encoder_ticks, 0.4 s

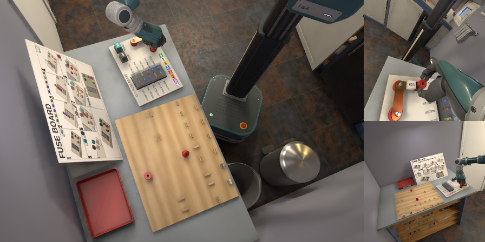R joints -43 59 31 86 97 -99 -131, 187 -486 65, -2 3 -100, -34 94 3, 25, tips 15 27 124, 24 67 125, 7 68 125, -10 40 65, -21 39 59. Torso joints 872. Base. Camera 796 -244 1045, -32 -2 -95, -31 95 8
1562,2718,2396,3031,3148,918,555,25,15,27,124,24,67,125,7,68,125,-10,40,65,-21,39,59,872,0,0,2048

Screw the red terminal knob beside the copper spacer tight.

1549,2682,2439,3033,3161,938,632,6,16,41,121,23,60,123,6,61,123,-10,40,61,-20,39,55,872,0,0,2048
